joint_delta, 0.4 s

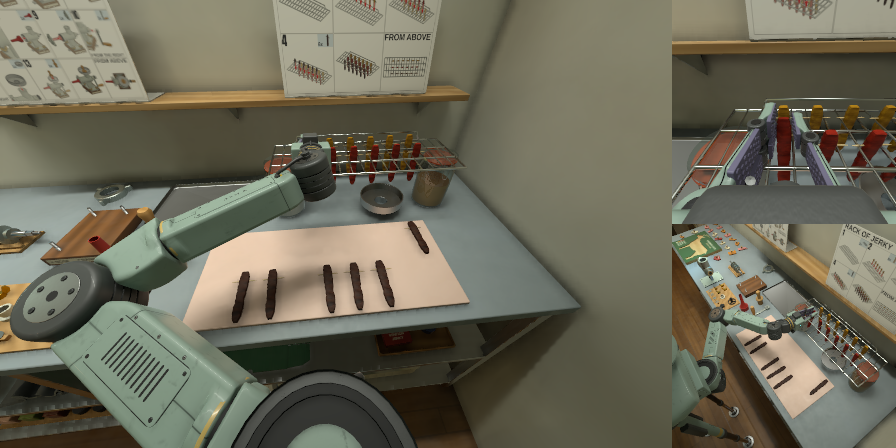R joints -63 94 74 128 152 71 106, 832 -4 221, 98 2 -18, 1 -100 -2, 19. Torso joints 560. Base. Head -6 43. Camera 238 -9 475, 73 -8 -68, -11 -99 0

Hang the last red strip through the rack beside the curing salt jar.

R494489515512519500493492 B500500500
